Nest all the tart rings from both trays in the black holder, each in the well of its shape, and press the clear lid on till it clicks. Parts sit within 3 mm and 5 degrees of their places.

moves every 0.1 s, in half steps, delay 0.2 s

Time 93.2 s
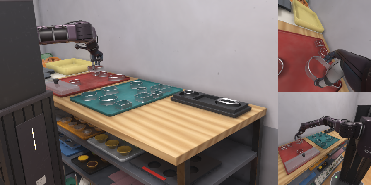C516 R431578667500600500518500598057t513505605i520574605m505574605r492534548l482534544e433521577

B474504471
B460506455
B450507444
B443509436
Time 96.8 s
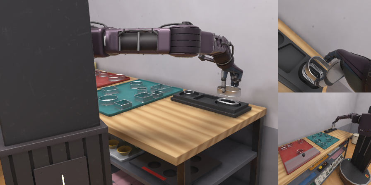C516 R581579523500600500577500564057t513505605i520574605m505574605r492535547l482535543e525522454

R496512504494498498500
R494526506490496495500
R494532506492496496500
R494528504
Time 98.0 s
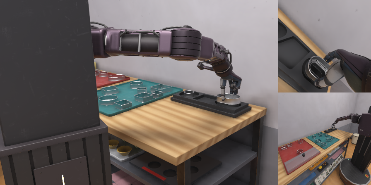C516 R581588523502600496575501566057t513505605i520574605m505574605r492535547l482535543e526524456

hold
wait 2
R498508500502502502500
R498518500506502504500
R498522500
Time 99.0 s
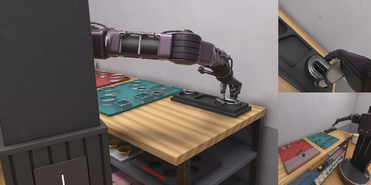C516 R581592523500600499576501565057t513505605i520574605m505574605r492535547l482535543e525527456

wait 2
Rt500509500i501496500m500496500r500501500
R498502500t500503500i500499500m500499500
Rt500499500i500501500m500501500r500499500
R496498502t500497500i499503500m500503500r500499500
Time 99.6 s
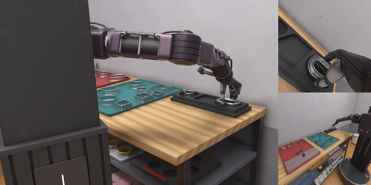C516 R581592523500600499576500565058t513504605i520574605m505574605r492536547l482535543e525527456

R498490502t500497500i500503500m500503500
R498482502i500503500m500503500
R498472500
R496468500t500501500m500502500r500500501l500500501
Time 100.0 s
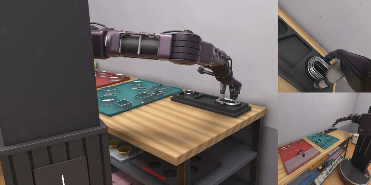C516 R581591523500600499576501565064t513501605i520577605m505577605r492535547l482535543e525527456

R496476500t501500500i500501500r500499503l500500503
Rt500499500l500499503
Ri500501500r500499505l501498505
Rl500499503
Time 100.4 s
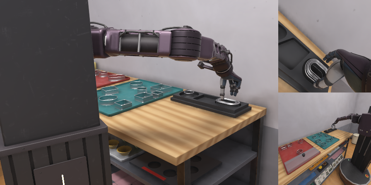C516 R580586523500600499576501565066t513501605i520578605m505579605r492534550l482535545e525524455

Rr500500503l500500502
R494488506t500501500i500499500m500499500r499500503l500500502
R485468513t500506500i500497500m500496500r500500501l501500501
R464462530500496500500t500501500i500499500m500499500r500500502l501499502
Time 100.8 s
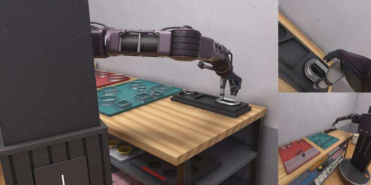C516 R580586523500600499576501565067t513500605i520579605m505579605r492534554l482533548e525524455

R437472555502490500500t500505500i500497500m500497500r500501500l501500500
R416488574502486500500t500501500i500499500m500499500r500500501l500500501e507498518
R407496583500486500500t500506500i500497500m500496500r500500499l500500499e510506529
R405498585500486500500t500499500i500501500m500501500r500500501l500500501
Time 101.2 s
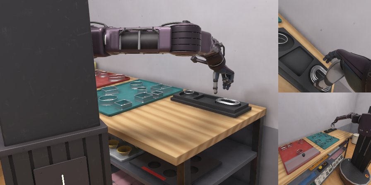C516 R570581532501600499573500569059t513504605i520576605m505576605r492534555l483533550e526521457

R405498583500486500500i500501500m500501500
R403500583500484500500
R403500583500484500500
R405500585502484502500e511514565
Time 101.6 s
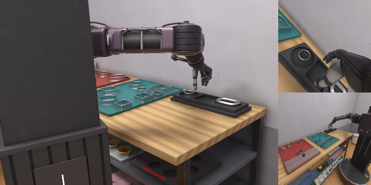C516 R550581550501600499565500576060t513503605i520576605m505576605r492534556l482533551e528522465

R405498585502486502500
R405498583500486500500
R405498583500486500500
R405500583500486500500
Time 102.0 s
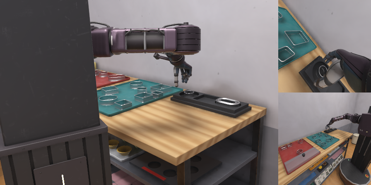C516 R535581565500600500558500581060t513503605i520576605m505576605r492534556l482533551e530523479

R405500583500486500500
R405500583500484500500
R405498583502484500500
R406500581502486500500
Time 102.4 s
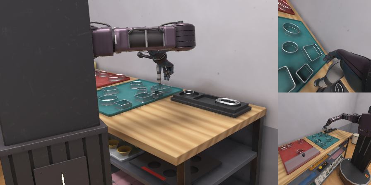C516 R517581581500600499550500587060t513503605i520576605m505576605r492534556l482533551e529523498

R408502579502486500500
R422516566500488500500
R448534543500492500500
R475538521
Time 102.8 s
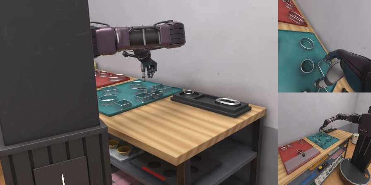C516 R500582596500600500541500591060t513503605i520576605m505576605r492534556l482533551e522523516

R490524507502498500500
hold
hold
hold
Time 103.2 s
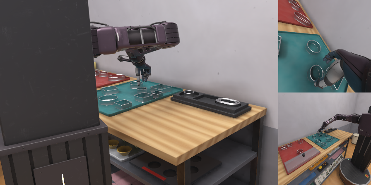C516 R496587599500600500540500592061t513503605i520576605m505576605r492534556l482533551e520524520

hold
hold
R500500496
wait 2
R500498498
hold
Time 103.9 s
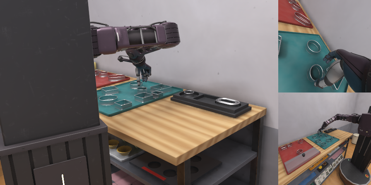C516 R497587598500600500540500592061t513503605i520576605m505576605r492534556l482533551e520524520

hold
R498518500
R496538500500500502500
R496546498
R498536498
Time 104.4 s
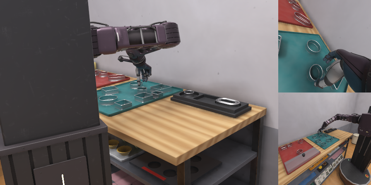C516 R497589598500600500540500592061t513503605i520576605m505576605r492534556l482533551e520524521

R500520498
hold
hold
hold
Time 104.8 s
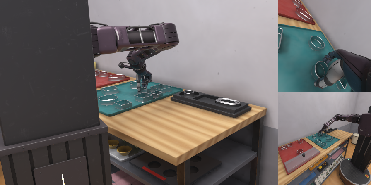C516 R497596598499600500540500592061t513503605i520576605m505576605r492534556l482533551e519525522

Rt500509500i500490500m500495500
hold
Ri500496500m500495500
Rt500497500m500495500
Ri500501500m500495500
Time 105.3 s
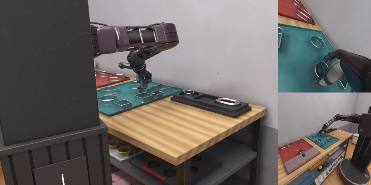C516 R497596598499600500540500592049t513509605i520569606m505571605r492534556l482533551e519525522

R498500500t500502500i500496500m500499500r500500499l500500499
Rt500509499i500495499m500498499r500500498l500500498
Rt501513499i500493500m500497499r500500497
R498486498l501500498
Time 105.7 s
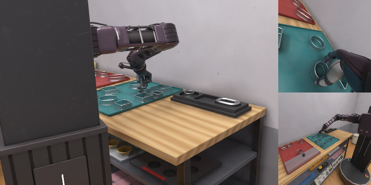C516 R497596598499600500540500592047t512509605i520569605m505569605r492534555l482533549e519525522

R498464498t501512499i499492500m500493499r500500498l501500498
R502434496i499491499r500500498
R511412491r500500498l500500498
R531418476500498500500i499492499r500500498l500500498
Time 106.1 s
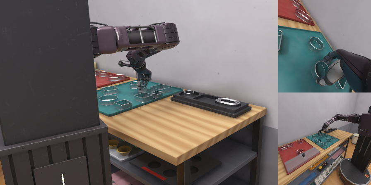C516 R497590598499600500540500592046t513510605i520568606m505568605r492534552l483533547e520524520

R558446455
R581476440498496498500t501513498i499493499m500495499r500500498l500500498
R590494433
R592498433500496500500
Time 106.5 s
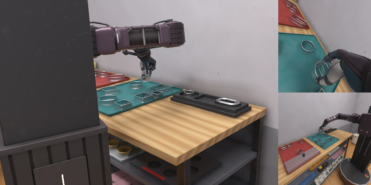C516 R509578589500600500538500593045t513510605i520567605m505567605r492534550l482533545e526522508

R590500433r500501498l500501499
R594500433500498500500
R592500433498498500500
R592498433500496500500
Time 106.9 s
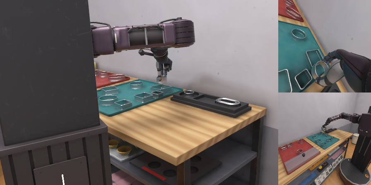C516 R527578577500600500536500593045t513510604i520567605m505567605r492534548l482534544e530520491

R590498435r499501499l500501499
R581500440500498500500
R569504450
R546504466
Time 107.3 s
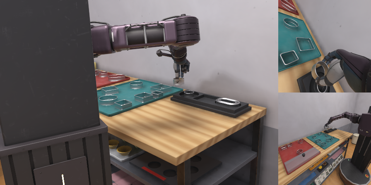C516 R543578565499600500535500594045t513510604i520567605m505567605r492535547l482535543e530517478

R521504483500498498500
R502504496
hold
hold
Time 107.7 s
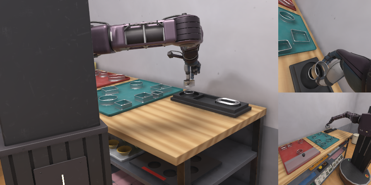C516 R549579561500600500534500594045t513510604i520567605m505567605r491535547l482535543e530516475

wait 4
R496498502
hold
hold
hold
R494512504498500494500
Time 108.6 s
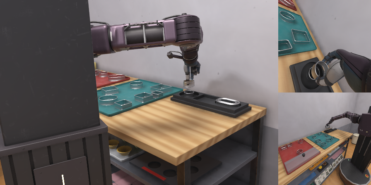C516 R549579561500600500534500594045t513510604i520567605m505567605r491535547l482535543e530516475

R492526506497500486500
R492532506
R496526504498500494500
R498518500
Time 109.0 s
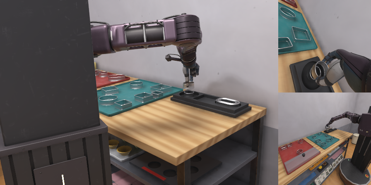C516 R548583562506600499534499594045t513510604i520567605m505567605r491535547l482535543e530517477

R498512500
R500508500
R500504500
R500506500
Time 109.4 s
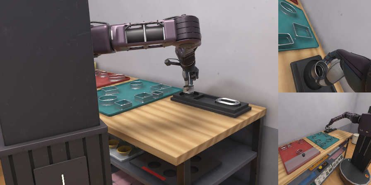C516 R548586562506600498534499594045t513510604i520567605m505567605r491535547l482535543e530517478

R498508500
R496508500
R496504500
hold
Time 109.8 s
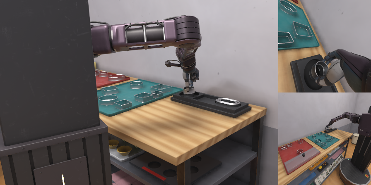C516 R549588562506600499534499594045t513510604i520567605m505567605r491535547l482535543e530518479

hold
R500508500504500508500
R502518498507500516500
R502522498
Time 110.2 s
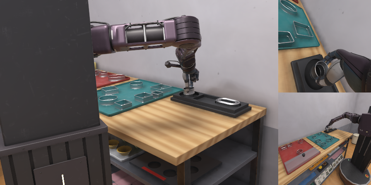C516 R549589562503600500534499594045t513510604i520567605m505567605r491535547l482535543e530518479

R500518498
R498510500
hold
hold
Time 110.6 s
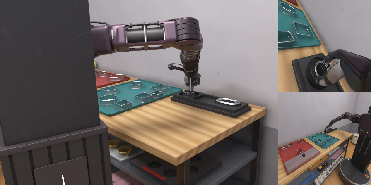C516 R549592561499600502534499594045t513510604i520567605m505567605r491535547l482535543e530519479

hold
Rt500506500i500496500m500498500
R496500500t501500500i500499500m500499500
Rt500498500i500502500m500502500
R498494500t500496500i500504500m500504500
R496472500t500495500i500507500m500507500r500500501l500500501
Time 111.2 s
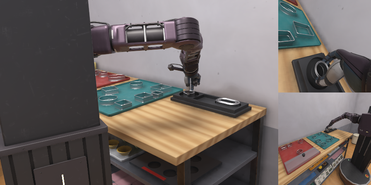C516 R549592561499600502534499594048t513508604i520568605m505568605r491535547l482535543e530519480

R494448502500496500500t500496500i500505500r500498503l500500503
R480438507500484500500t500499500m500503500r500499505l500499503
R467448514500470500500l501498505e500502496
R459470520500462500500r500500502l500499503
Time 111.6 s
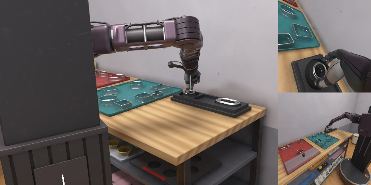C516 R548585562499600502530499595058t513504604i520574605m505574605r491534550l481535545e530516477

R455488522500458500500r500500502
R453498522500456500500l500500501
R451500521498456500500r500500502
R453498522498456500500r500500502
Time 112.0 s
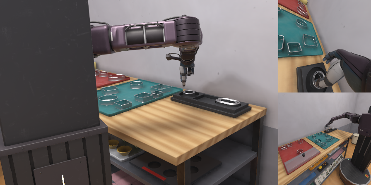C516 R541581565499600501507499600058t513504604i520574605m505574605r491534553l481534548e530519478

R453498520500456500500l501500501
R453498520500456500500r500500502
R455500520500456498500r500500501
R453500522500456498500l500499501
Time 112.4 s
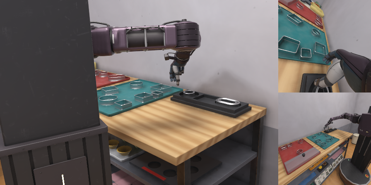C516 R532581569498600500478499597058t513504604i520574605m505574605r491534555l482533549e530523483

R453500522500456500500
R453498520500458500500
R455500520500458500500
R453500520500458498500
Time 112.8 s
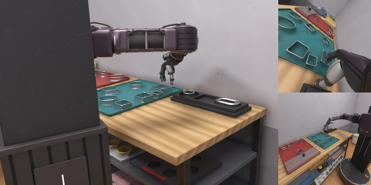C516 R523581573499600500447499585058t513504604i520574605m505574605r491534555l482533550e530525490

R457506520500460498500
R467524514498470500500
R479540509498480500500
R490534503
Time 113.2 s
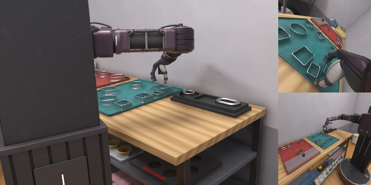C516 R515582577500600500428500570058t513504604i520574605m505574605r491534555l482533550e528526498

R494516500
R498502498502500500500
R498500498
hold
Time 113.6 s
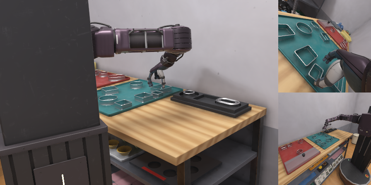C516 R514587577500600499424500565058t513504604i520574605m505574605r491534555l482533550e528526501

hold
R498520500
R496538498
R498546498500500498500
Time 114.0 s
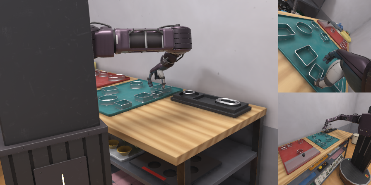C516 R514588577500600500424500565058t513504604i520574605m505574605r491534555l482533550e528526501

R498536500
R498520500
hold
hold
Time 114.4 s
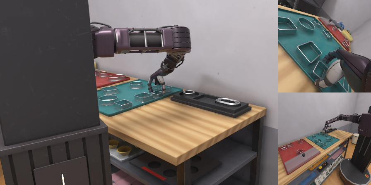C516 R514596577500600500424500565058t513504604i520574605m505574605r491534555l482533550e527527503

hold
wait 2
Rt500511500i500489500m500489500
Rt500505500i500498500m500498500l500500499
Ri500497500m500496500
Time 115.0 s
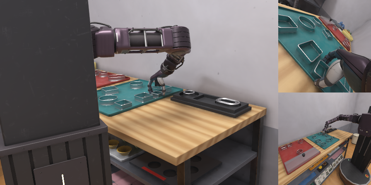C516 R514596577500600500424500565048t513509605i520569606m505569605r491534555l482533550e527527503

Rt500504500i500495500m500495500
Rt500504500i500495500m500495500l501500500
Ri500495500m500495500
Ri499499500m500499500
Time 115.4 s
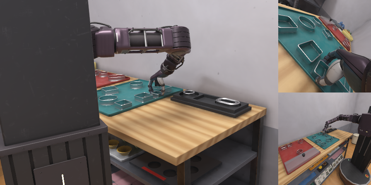C516 R514596577500600500424500565043t513511605i520566606m505566606r491534555l482533550e527527503

Rt500508499i499497499m500497499r500500499l500500499
Rt501513498i499495499m500495498r500500497l500500498
hold
R498486500t501513498i500493499m500493498l501500498
R498460500m500493499r500500498l501501498
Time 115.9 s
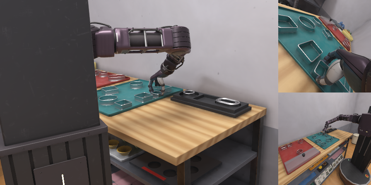C516 R514596577500600500424500565041t513513604i520566605m505566605r492534553l482533548e527527503

R502430494500506500500r500500498
R511408489500514500500r500500498l500500498e510496462
R523416481500524500500e510496454
R533450476500534500500r500500498l500500498e509500450
